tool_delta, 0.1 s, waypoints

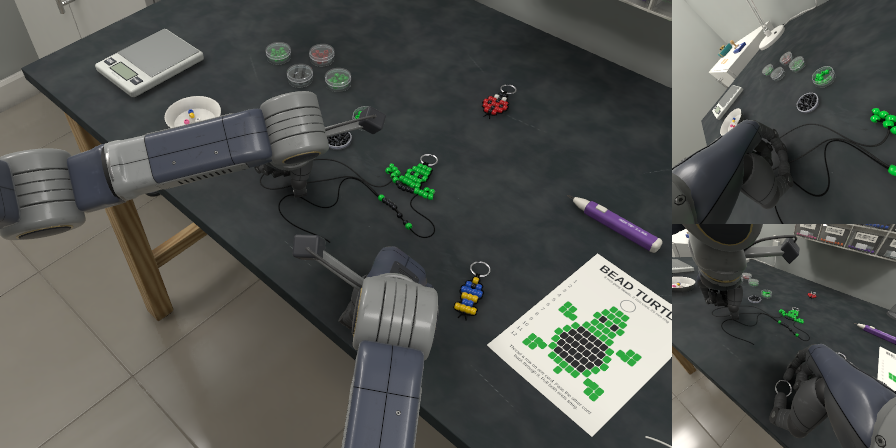R 3 700 495, -36 91 21, 51 0 86, 10, tips 18 28 107, 18 64 108, 6 44 68, -10 41 61, -21 41 55. L -85 711 705, 0 100 0, 29 0 -96, 0, tips 18 -41 107, 21 -50 108, 6 -44 63, -10 -42 57, -22 -41 51. Camera 711, -3 75 66, 100 4 0

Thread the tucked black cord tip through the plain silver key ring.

R500500500500500500490t500502498i501495498m500500500r500501499l501500499 L500500491499501501501t500495498i499504498m500500500r500499499l500500500
